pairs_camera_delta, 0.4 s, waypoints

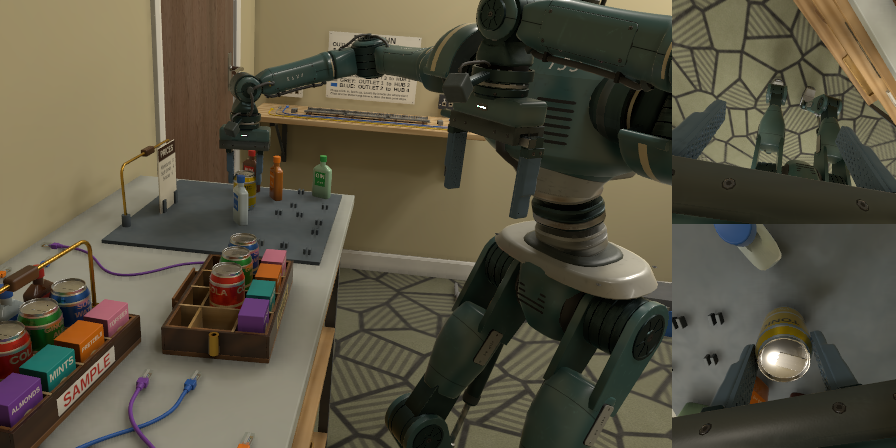R -212 -106 1390, -6 93 36, -100 -5 -4, 52. L 184 -39 742, -6 93 35, -48 -34 81, 110. Base. Camera 1304, 6 -93 -35

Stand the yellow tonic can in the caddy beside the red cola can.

R: position x=+5 y=-70 z=-29 rotation rx=+0.0 ry=+1.0 rz=+0.3 grip=-5
